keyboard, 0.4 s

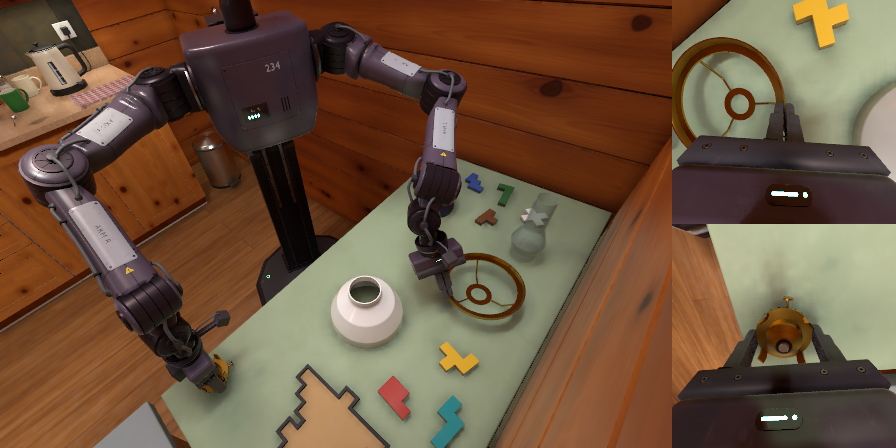R -359 709 262, 0 100 0, 71 0 -70, 71. L 187 684 422, 27 91 -33, -96 21 -20, 2. Base. Camera 1501, -8 71 70, 99 11 0

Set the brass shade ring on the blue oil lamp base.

R> a1 r37 w5 e1 x10 L> a13 r31 w3 e3 x2
